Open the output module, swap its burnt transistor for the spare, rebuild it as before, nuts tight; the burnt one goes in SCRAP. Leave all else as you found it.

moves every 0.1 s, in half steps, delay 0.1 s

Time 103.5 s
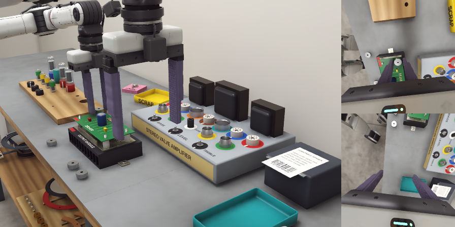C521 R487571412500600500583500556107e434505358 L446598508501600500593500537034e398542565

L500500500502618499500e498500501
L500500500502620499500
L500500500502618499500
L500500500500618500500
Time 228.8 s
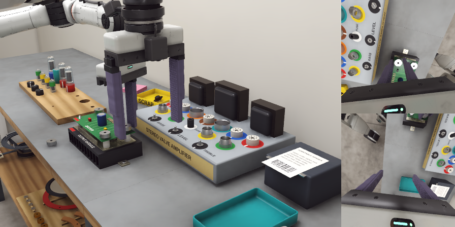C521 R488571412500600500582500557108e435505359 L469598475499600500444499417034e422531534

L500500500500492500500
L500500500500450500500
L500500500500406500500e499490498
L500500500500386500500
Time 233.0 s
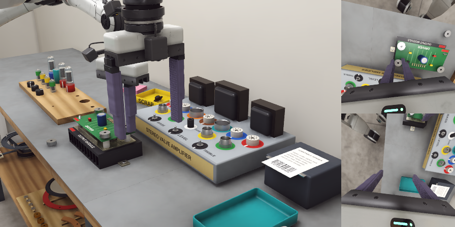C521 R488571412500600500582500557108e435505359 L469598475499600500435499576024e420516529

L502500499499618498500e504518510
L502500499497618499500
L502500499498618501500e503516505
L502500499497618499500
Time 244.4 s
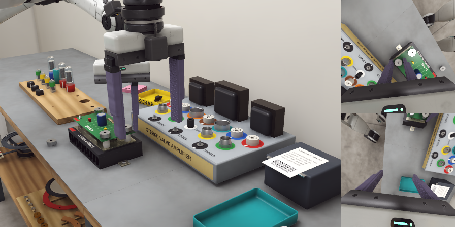C521 R488571412500600500582500557108e435505359 L469598475499600500404499471034e418510526

hold
hold
hold
L500500500500500500500
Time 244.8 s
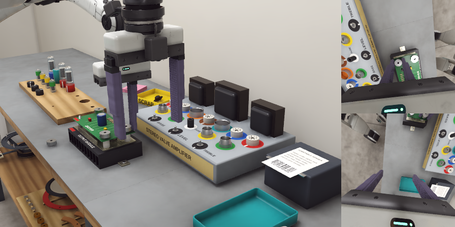C521 R488571412500600500582500557108e435505359 L469598475500600500412499452023e418509526

hold
hold
L500500500500550500500e502506503
L500500500500600500500
L500500500500618500500e504520514
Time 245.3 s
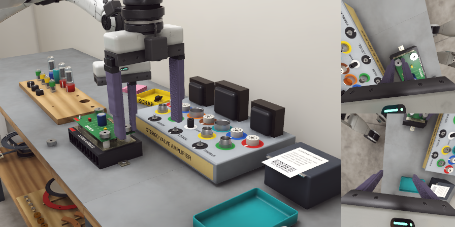C521 R488571412500600500582500557108e435505359 L469598475499600500401499487023e418511527

L500500500500618500500
L501500502498618501500e504522514
L501500502498618501500
L503500501500618500500e504520510
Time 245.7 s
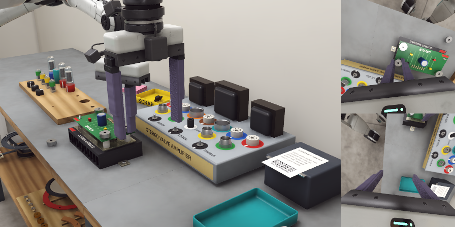C521 R488571412500600500582500557108e435505359 L468599475499600500427499569023e420516529

L503500501499618498500
L503500501497618499500e502518511
L502500499498618501500
L502500499499618498500
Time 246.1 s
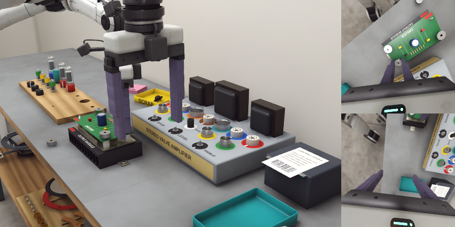C521 R488571412500600500582500557108e435505359 L468599475499600500508500600023e420520531

L502500499497620499500e503518508
L502500499497620499500
L503500498497618499500e502512503
L503500498497618499500
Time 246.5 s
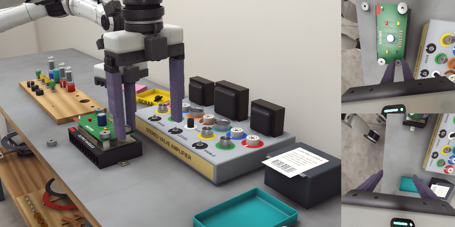C521 R488571412500600500582500557108e435505359 L468599475499600500583500556023e421524532

L501500497497618499500
L501500497498618501500e502514503
L501500497498620501500
L501500497498620501500e501510502
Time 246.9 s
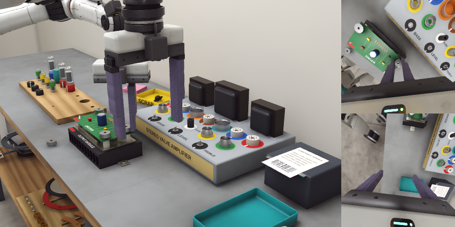C521 R488571412500600500582500557108e435505359 L469599475500600501592500460023e422527533

L501500497498618501500
L501500497498618501500e501510502
L499500498498620501500
L499500498498620501500
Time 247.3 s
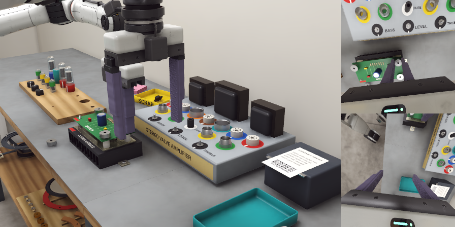C521 R488571412500600500582500557108e435506359 L469599475500600500537500407023e422529533

L499500498498618501500e501508502
L499500498498618501500
L499500498498612501511
L499500498498570501500
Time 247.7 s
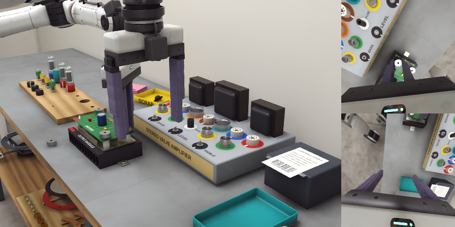C521 R488571412500600500582500557108e435505359 L469599475500600500453500412023e422532534

hold
L500500500499504503500
hold
hold
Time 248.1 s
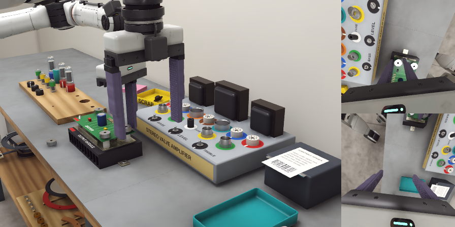C521 R488571412500600500582500557108e435505359 L469599475499600500443500418034e422532533

L500500500500492500500e498494501
L500500500500458500500e497488502
L500500500500420500500
L500500500500404500500
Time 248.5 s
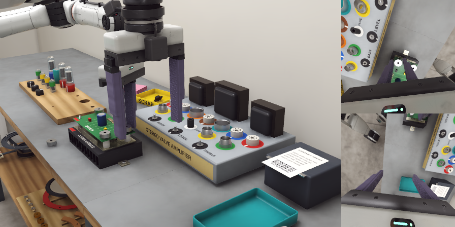C521 R488571412500600500582500557108e435505359 L469599475499600500471499404034e422531533

L498500501502402499500e497490502
L498500501502400499500
L500498500500406500466
L502500499498442501500
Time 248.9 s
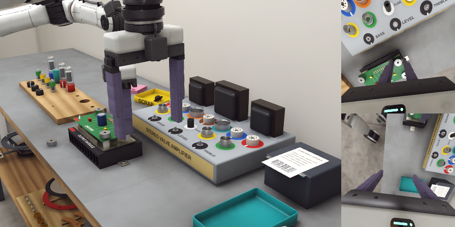C521 R488571412500600500582500557108e435505359 L469599475500600500543500409034e422529534

L502500499500480500500
hold
L499500498500508500500
L499500498500542500500e501496497
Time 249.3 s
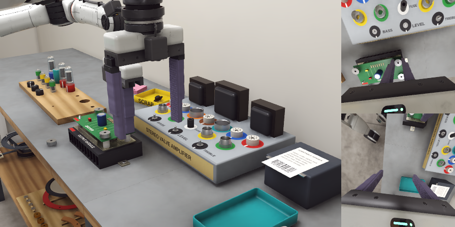C521 R488571412500600500582500557108e435505359 L469599475500600500549500413024e422530534

L499500498500580500500
L499500498500598500500
L499500498500600500500e501510502
L499500498498600501500
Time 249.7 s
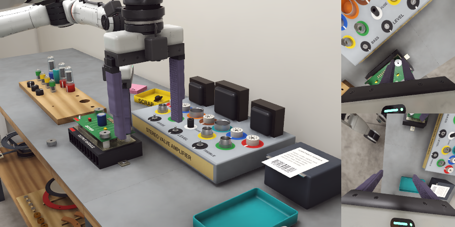C521 R488571412500600500582500557108e435505359 L469599475500600500485500401024e422531534

L500500500498594501510e502504499
L500500500500560500500
hold
hold
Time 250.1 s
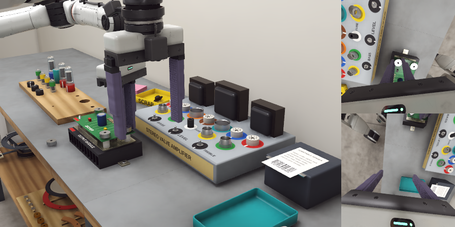C521 R488571412500600500582500557108e435505359 L469599475500600500444500417026e422531533

hold
hold
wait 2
L490468504500458500500
L473442510500414500500
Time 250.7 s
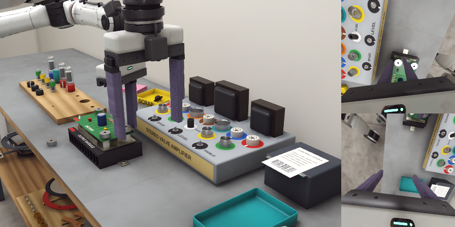C521 R488571412500600500582500557108e435505359 L468596475499600500454500411034e422530534

L440454521500400500500e468462544
L409484531500402500500
L394498538501402502500
L392500539499404503500e444484566
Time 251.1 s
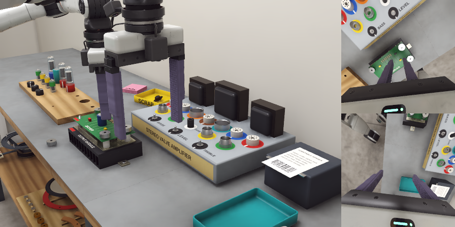C521 R488571412500600500582500557108e435505359 L448590482500600500535500406034e413524546

L391500538499404503500e441482561
L391502538501404502500e437484558
L391502538501404502500e435488555
L396506537499404503500e434492549
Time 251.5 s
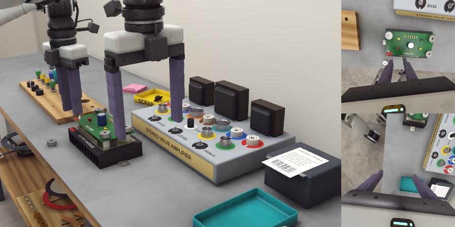C521 R488571412500600500582500557108e435505359 L427590490501600500584499445034e399521560

L415530530499398503500e448502537
L440556521500392504500e472514523
L469578510500396504500e498522508
L489584502499408503500
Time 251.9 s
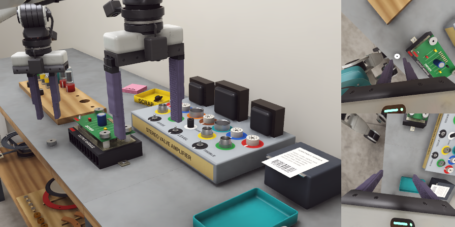C521 R488571412500600500582500557108e435505359 L414601495500600500598500520034e392523566

L497554499500444500500
L500518500500480500500
hold
hold
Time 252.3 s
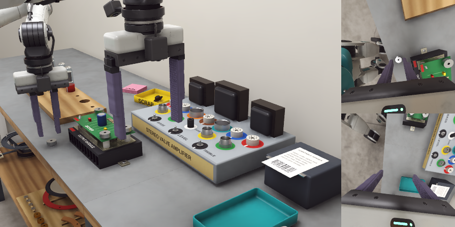C521 R488571412500600500582500557108e435505359 L414608494500600500590500544034e393526566

L503512501
L503522501
L500524500
L500522500
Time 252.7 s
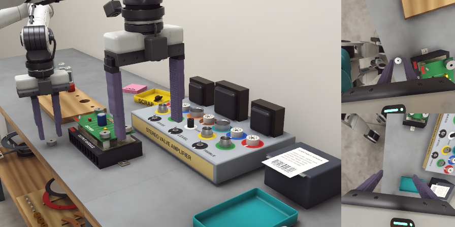C521 R488571412500600500582500557108e435505359 L414612495500600500590500543034e394528565

L500520500
L500518500
L500510500
hold
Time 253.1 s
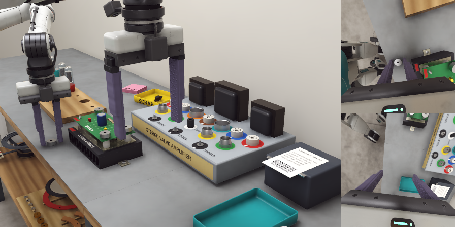C521 R488571412500600500582500557108e435505359 L414615495500600500590500543034e395530565

hold
L500500500500500500465
hold
hold
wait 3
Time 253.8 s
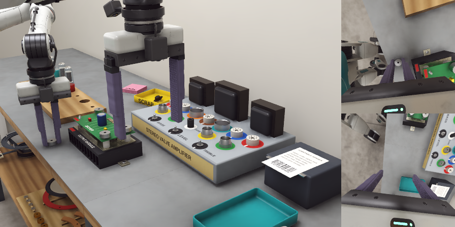C521 R488571412500600500582500557108e435505359 L414615495500600500590500543024e395530565

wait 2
L500474500500472500500
L500446500500440500500e487468499
L500432500500414500500e483458499
L500430500500396500500e482458497
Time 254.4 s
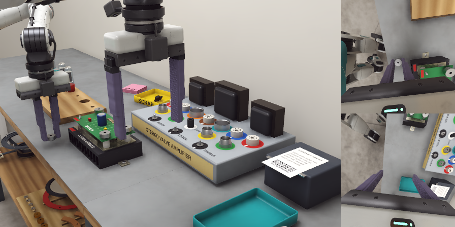C521 R488571412500600500582500557108e435505359 L414608495500600500573500568024e393524566

L503432501501388502500e485464498
L508438502501386502500e487464494
L525452506500386500500e488468496
L539468509500388500500e494474494
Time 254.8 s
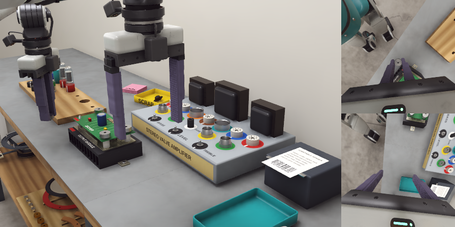C521 R488571412500600500582500557108e435505359 L416594495500600500498500600024e389516565

L552484515498388501500e501482490
L563494517500386500500e506488491
L564500516500386500500e513490487
L559504515502388499500e513488487
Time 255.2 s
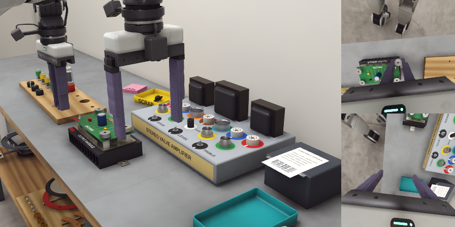C521 R488571412500600500582500557108e435505359 L427591498499600500423500564024e391513562

L539514509501388497500e509488487
L517522504501394497500e503492493
L504516502499434498500e501496497
L501506502500476500500
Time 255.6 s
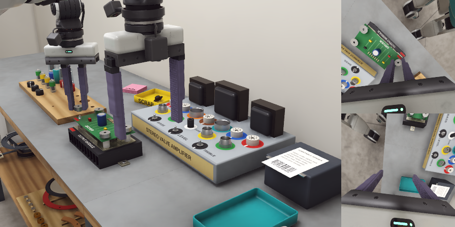C521 R488571412500600500582500557108e435505359 L434594500500600500400500491024e392511560

L500500500
hold
L500500500
L498506501
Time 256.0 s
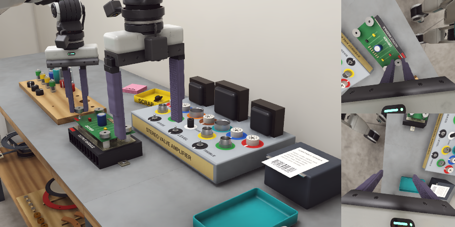C521 R488571412500600500582500557108e435505359 L434594500500600500401500486024e393511560

L498512501
L499516498
L499516498
L500510500
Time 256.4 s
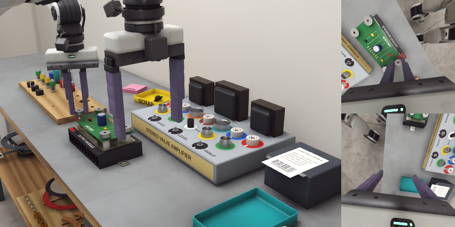C521 R488571412500600500582500557108e435505359 L434597500500600500401500486024e393512560

hold
hold
L500504500499548498500
L500504500499596498500
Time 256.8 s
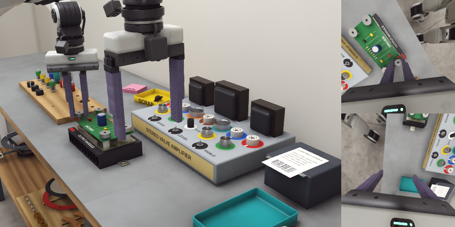C521 R488571412500600500582500557108e435505359 L434597500500600500400500500024e393513561

L500504500500616500500e501516506
L500502500500618500500
L500502500500616500500
L502504499500616500500e505514504
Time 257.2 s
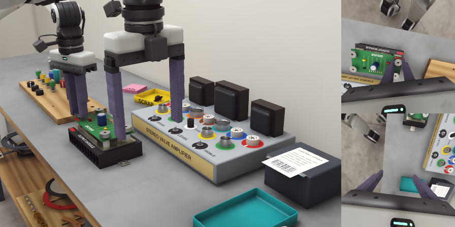C521 R488571412500600500582500557108e435505359 L434597500500600500435500576024e394517562

L502504499500618500500
L502504499500618500500
L502502499500616500500e502512503
L502502499500616500500
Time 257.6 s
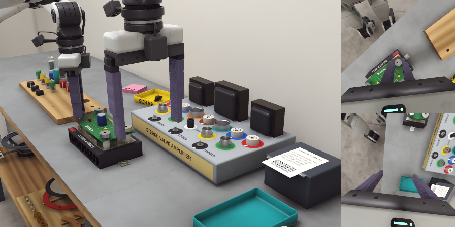C521 R488571412500600500582500557108e435505359 L434597500500600500516500599024e394520563

L502502499500618500500
L502502499499616498500e501510502
L502504499499616498500
L502504499500616500500
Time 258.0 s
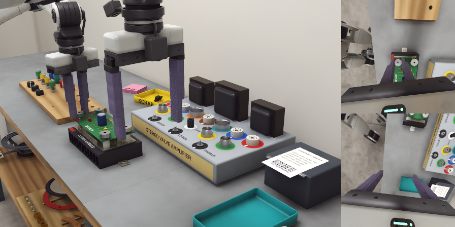C521 R488571412500600500582500557108e435505359 L434597500500600500591500542024e395522564

L501504497500616500500e504512502
L501504497499618498500
L501504497499618498500
L501502497499616498500e501510502
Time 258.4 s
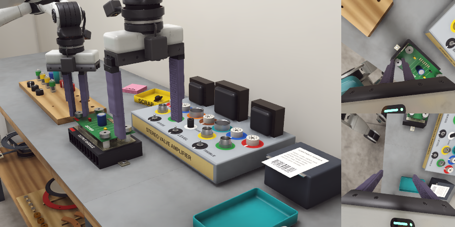C521 R488571412500600500582500557108e435505359 L434597500500600500594500467024e395525564

L501502497499616498500
L501504497499616498500
L499504498499616498500e500508500
L499504498500618500500
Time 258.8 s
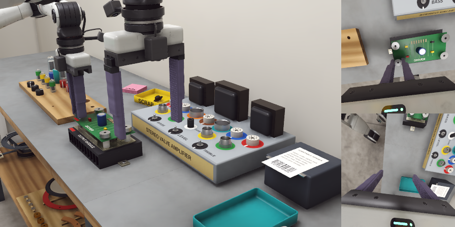C521 R488571412500600500582500557108e435505359 L434598500500600500526500403024e396527564

L499502498500618500500
L499502498498616501500e501510502
L499502498500616500500
L499504498500608500510
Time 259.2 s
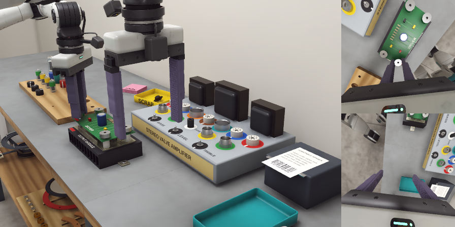C521 R488571412500600500582500557108e435505359 L434598500501600500452500412024e396529565

L500504500500568500500
L500504500500524500500
hold
L500502500
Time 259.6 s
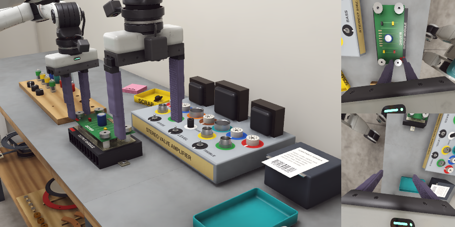C521 R488571412500600500582500557108e435505359 L434598500500600500428500431034e396531565

L500498500500500500500
L500498500500492500500
L500500500500450500500e499490498
L500500500500406500500
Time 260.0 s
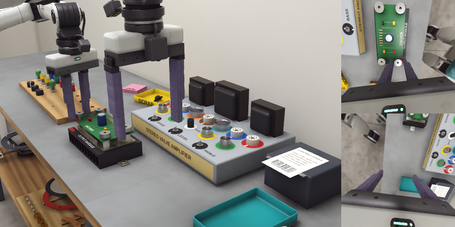C521 R488571412500600500582500557108e435505359 L434598500500600500439500420034e396530565

L500500500500386500500
L500500500498382501500e500488496
L500500500498382501500
L500500500500382500500
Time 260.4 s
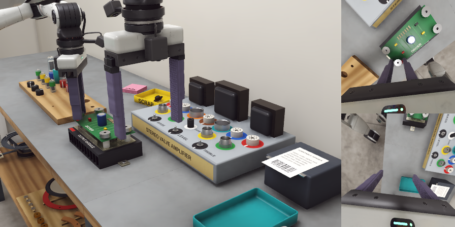C521 R488571412500600500582500557108e435505359 L434598500500600500522500402034e396528564

L500500500500380500500e497488499
L502500499500382500500
L500500500500382500500
L500500500500382500500e500488496
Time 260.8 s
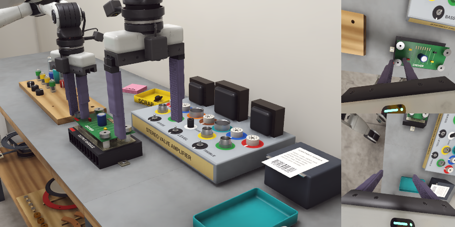C521 R488571412500600500582500557108e435505359 L434598500500600500590500456034e395526564

L500500500500382500500
L500500500500382500500
L500500500500380500500e500486496
L500500500498382501500
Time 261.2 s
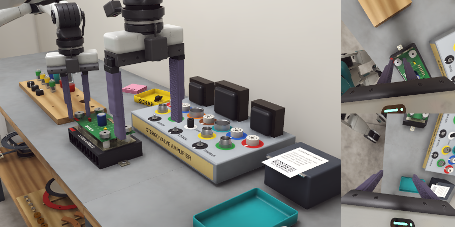C521 R488571412500600500582500557108e435505359 L434598500501600500591499542034e395523564

L500500500498382501500
L500500500500382500500e498484497
L500500500500382500500
L500500500500382500500
